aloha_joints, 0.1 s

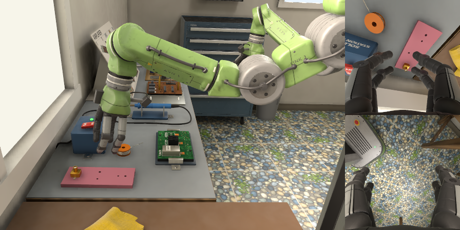R joints 31 -39 50 107 123 150 120, 321 -319 96, 10 3 -99, 85 -51 7, 126, tips 18 -74 147, 18 74 147, -18 74 147, -18 -74 147. L joints 17 5 40 64 134 117 77, 565 374 80, 18 18 -97, -70 72 1, 39, tips 18 27 147, 18 -27 146, -18 -27 147, -18 28 147. Torso joints 739. Base. Camera 189 892 453, 32 -85 -42, -93 -37 4
[0.288, 0.079, 0.692, 1.121, 2.331, 2.041, 1.344, 0.31, 0.018, 0.027, 0.147, 0.018, -0.027, 0.146, -0.018, -0.027, 0.147, -0.018, 0.028, 0.147, 0.541, -0.675, 0.871, 1.860, 2.143, 2.620, 2.095, 1.00, 0.018, -0.074, 0.147, 0.018, 0.074, 0.147, -0.018, 0.074, 0.147, -0.018, -0.074, 0.147, 0.739, 0.000, 0.000, 0.000]

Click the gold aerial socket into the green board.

[0.367, 0.145, 0.632, 1.095, 2.498, 1.860, 1.162, 0.31, 0.018, 0.028, 0.147, 0.018, -0.027, 0.146, -0.018, -0.027, 0.147, -0.018, 0.027, 0.147, 0.540, -0.674, 0.870, 1.860, 2.143, 2.619, 2.096, 1.00, 0.018, -0.074, 0.147, 0.018, 0.074, 0.147, -0.018, 0.074, 0.147, -0.018, -0.074, 0.147, 0.739, 0.000, 0.000, 0.000]
